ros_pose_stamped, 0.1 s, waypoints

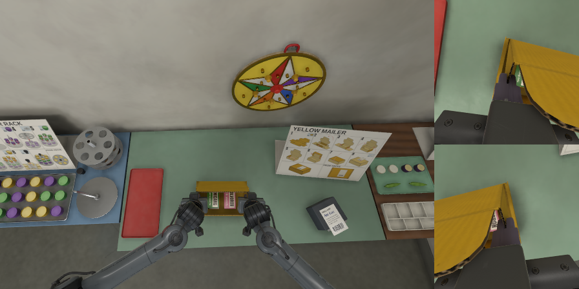R 323 -126 171, 37 0 -93, -5 -100 -2, 2. L 323 84 170, 37 0 -93, 5 -100 2, 2. Base. Head 0 69. Camera 216 0 1065, 36 0 -93, 0 -100 0
right_pose: {position: {x: 0.3233, y: -0.1258, z: 0.1707}, orientation: {x: -0.981, y: 0.026, z: -0.190, w: 0.005}}
right_gripper: {position: 0.0021}
left_pose: {position: {x: 0.3228, y: 0.0836, z: 0.1702}, orientation: {x: 0.981, y: 0.024, z: 0.190, w: 0.004}}
left_gripper: {position: 0.0021}
base: {forward: 0.0000, left: 0.0000, turn_left: 0.000}
head: {pan: 0.001, tilt: 1.199}

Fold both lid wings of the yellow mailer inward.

right_pose: {position: {x: 0.2998, y: -0.1258, z: 0.1467}, orientation: {x: -0.954, y: 0.027, z: -0.297, w: 0.008}}
right_gripper: {position: 0.0000}
left_pose: {position: {x: 0.2998, y: 0.0836, z: 0.1462}, orientation: {x: 0.955, y: 0.024, z: 0.297, w: 0.008}}
left_gripper: {position: 0.0000}
base: {forward: -0.0001, left: 0.0000, turn_left: 0.000}
head: {pan: 0.004, tilt: 1.198}
